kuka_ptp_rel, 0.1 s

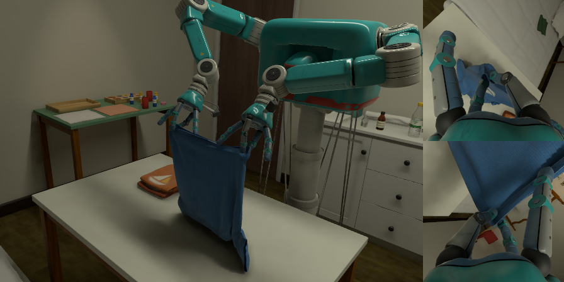R joints 103 41 -123 103 43 -45 113, 570 -174 342, 66 1 -75, 75 3 66, 0, tips 0 0 123, 83 0 119, 0 12 127, -75 0 122. L joints 78 34 -83 94 -141 72 88, 584 97 350, 67 1 -74, 74 1 67, 0, tips 0 -5 121, 76 0 122, 0 -12 127, -76 0 122. Torso joints 662. Base. Camera 1244 585 655, -70 -63 -33, -68 73 3

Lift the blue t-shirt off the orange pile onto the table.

R: PTP_REL {A1 1.49, A2 1.02, A3 -0.85, A4 1.23, A5 0.04, A6 0.36, A7 0.29}
R: GRIP(0.1)
L: PTP_REL {A1 0.80, A2 -0.37, A3 0.31, A4 0.32, A5 0.15, A6 0.95, A7 0.31}
SET_torso({t1 0.9})
